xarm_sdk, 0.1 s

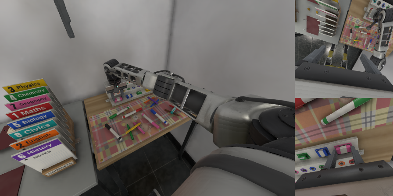R 629 -201 37, 14 -1 -99, 10 100 0, 43. L 433 -11 420, 0 0 -100, 0 -100 0, 110. Base. Head -36 40. Camera 109 -49 460, 62 -45 -64, -58 -81 0
right.set_servo_cartesian([629.3, -200.7, 37.3, -180.0, 7.9, 174.5])
right.set_gripper_position(334)
left.set_servo_cartesian([432.6, -11.0, 419.5, 180.0, 0.0, 0.0])
left.set_gripper_position(850)
base.move(0.0, 0.0, 0.0)
head.move(-35.6, 40.0)

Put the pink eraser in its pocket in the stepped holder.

right.set_servo_cartesian([629.3, -200.7, 32.3, -180.0, 7.9, 174.5])
right.set_gripper_position(303)
left.set_servo_cartesian([432.6, -11.0, 419.6, 180.0, 0.0, 0.0])
base.move(-0.2, 0.0, 0.0)
head.move(-35.6, 39.9)
